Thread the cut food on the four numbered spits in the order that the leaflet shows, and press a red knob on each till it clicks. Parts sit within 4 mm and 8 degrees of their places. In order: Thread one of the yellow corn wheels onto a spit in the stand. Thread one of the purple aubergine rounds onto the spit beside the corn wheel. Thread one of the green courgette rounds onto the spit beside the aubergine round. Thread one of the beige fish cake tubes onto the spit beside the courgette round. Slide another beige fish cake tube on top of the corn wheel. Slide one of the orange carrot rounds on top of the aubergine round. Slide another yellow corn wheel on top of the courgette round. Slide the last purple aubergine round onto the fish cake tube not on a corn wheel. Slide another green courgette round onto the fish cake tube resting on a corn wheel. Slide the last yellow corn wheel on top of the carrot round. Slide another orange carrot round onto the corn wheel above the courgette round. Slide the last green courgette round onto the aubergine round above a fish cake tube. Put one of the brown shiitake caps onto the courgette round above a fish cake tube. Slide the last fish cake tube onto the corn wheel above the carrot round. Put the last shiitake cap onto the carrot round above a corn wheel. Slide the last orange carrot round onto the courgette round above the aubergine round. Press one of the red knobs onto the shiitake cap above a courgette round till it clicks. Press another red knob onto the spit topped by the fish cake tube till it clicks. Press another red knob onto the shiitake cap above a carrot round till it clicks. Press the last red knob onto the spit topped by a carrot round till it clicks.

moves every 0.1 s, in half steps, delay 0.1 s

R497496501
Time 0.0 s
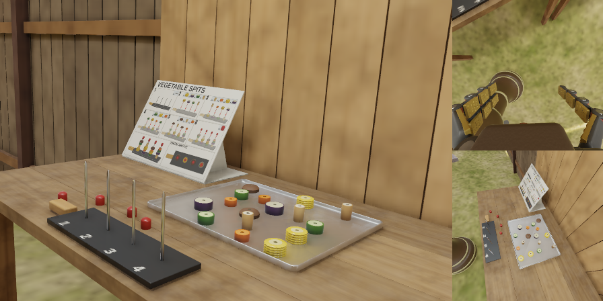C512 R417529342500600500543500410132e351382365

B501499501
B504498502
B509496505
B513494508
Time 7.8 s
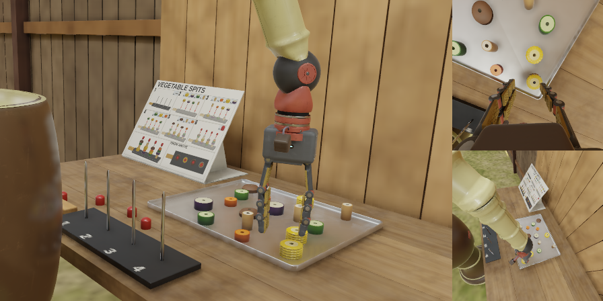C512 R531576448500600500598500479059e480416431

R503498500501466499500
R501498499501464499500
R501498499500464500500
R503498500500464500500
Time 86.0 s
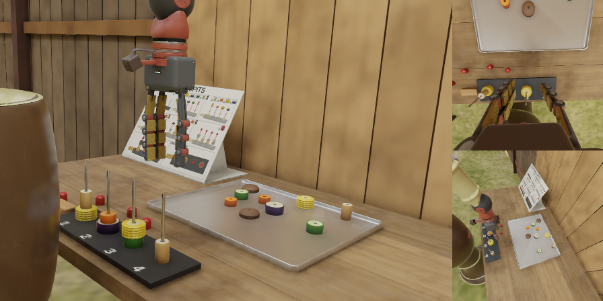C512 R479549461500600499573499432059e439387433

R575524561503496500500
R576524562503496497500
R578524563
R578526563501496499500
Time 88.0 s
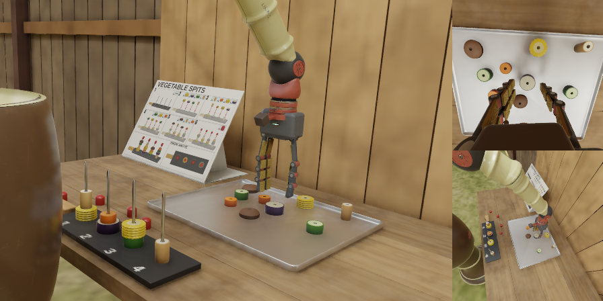C512 R533576507500600500578500438059e474432462

R497534497
R499534499
R497532497
R499522499
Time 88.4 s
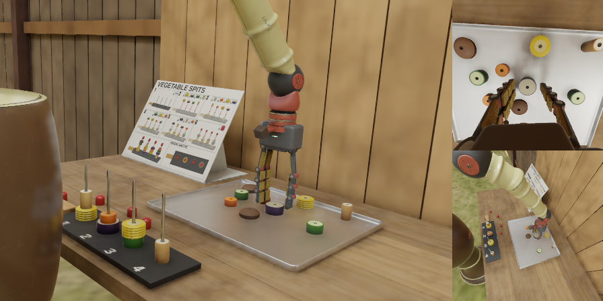C512 R533584507500600500578500438060e475438463

hold
R497500497
hold
hold
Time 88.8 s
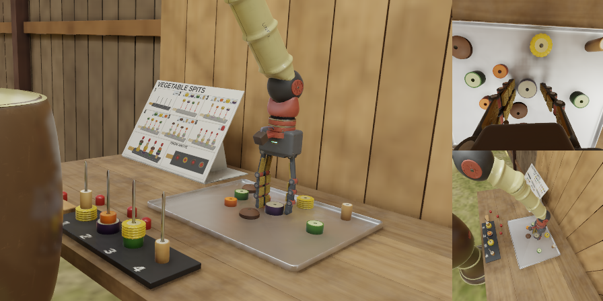C512 R533585507500600500578500438059e476439463

R499496499500500500477
hold
hold
hold
hold
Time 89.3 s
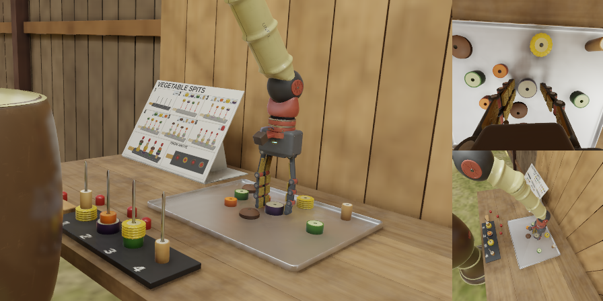C512 R533585507500600500578500438056e476439463

hold
hold
hold
hold
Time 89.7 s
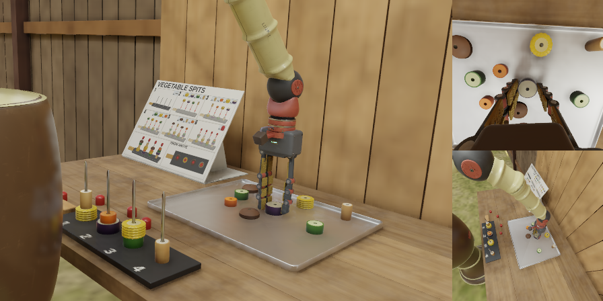C512 R533585507500600500578500438044e476439463

hold
R499494499500500500490
R499476499
R499452499
R493424490
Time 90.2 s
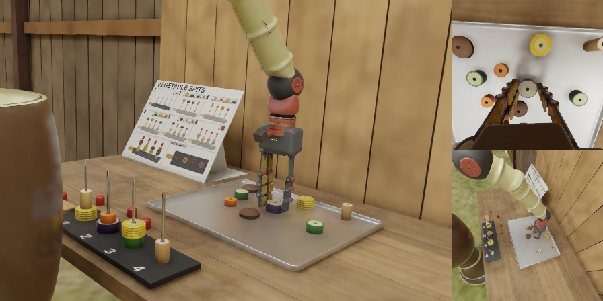C512 R533583507500600500578500438044e475438463

R483412478
R465422456
R448442433499502501500
R437458421
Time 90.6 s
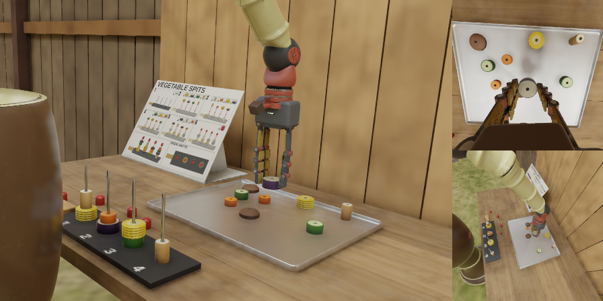C512 R527566498501600501578500437044e468419456

R437464418499502501500
R436466417499504501500
R436466417499504501500
R436466417499504501500
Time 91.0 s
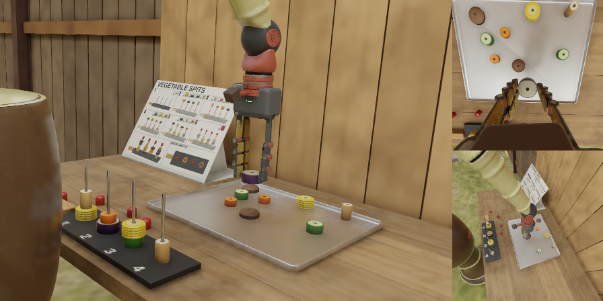C512 R513559481501600501576500436044e460405445

R436468414499504501500
R434466415497504503500
R436466417499504501500
R437468418499504501500
